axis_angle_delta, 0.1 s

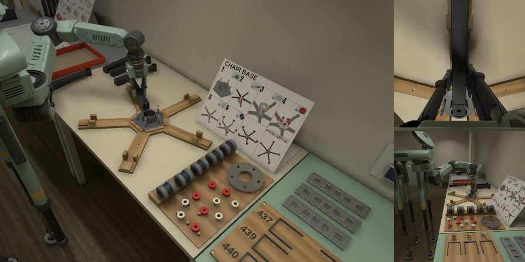R 656 -2 76, 0 -1 -100, 95 -31 0, 27. Base. Camera 40 -957 828, 55 51 -66, 72 -70 6

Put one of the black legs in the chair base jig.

position: 0.0 0.0 -0.2; rotation: 0.97 -0.16 0.16 0.1; gripper: 0.0
base: 0.0 0.0 0.0
